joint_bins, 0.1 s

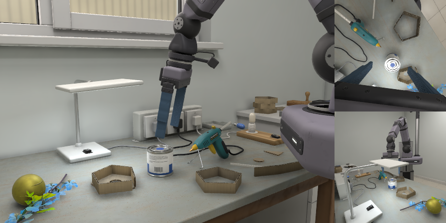R joints 27 17 119 6 34 -26, 427 -170 129, 19 -3 -98, 12 99 -1, 128. Torso joints 760. Camera 287 627 310, 17 -97 -17, -98 -18 -1

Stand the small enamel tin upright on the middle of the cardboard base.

125 133 128 128 122 133 255 128
